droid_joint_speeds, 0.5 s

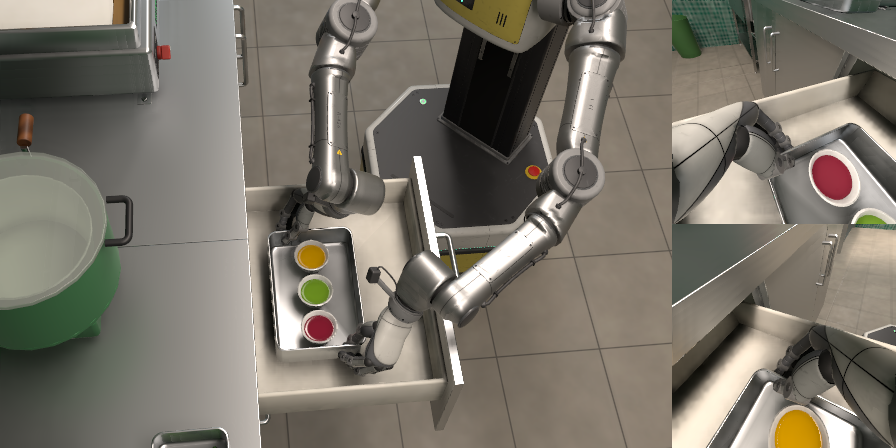R joints 92 4 -91 27 -107 95 1, 768 -4 768, 60 -10 -79, -53 -80 -30, 1, tips 17 41 133, 25 58 135, 7 59 135, -11 57 131. L joints 68 42 -57 41 -105 48 -119, 884 250 769, 17 -55 -82, -79 -58 22, 0, tips 17 -41 134, 25 -57 135, 7 -57 135, -11 -56 131. Torso joints 552. Camera 1478 605 2337, -43 -30 -85, -63 78 5

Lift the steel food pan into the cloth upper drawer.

[0.00, 0.00, 0.00, 0.00, 0.00, 0.00, 0.00, 0.94, -0.005, -0.032, 0.010, 0.004, 0.021, 0.007, 0.000, 0.014, 0.003, 0.000, 0.013, 0.002, 0.00, 0.00, 0.00, -0.01, 0.00, 0.00, 0.00, 0.95, 0.000, 0.032, 0.010, 0.003, -0.018, 0.004, 0.001, -0.017, 0.005, 0.000, -0.012, 0.002, 0.000]
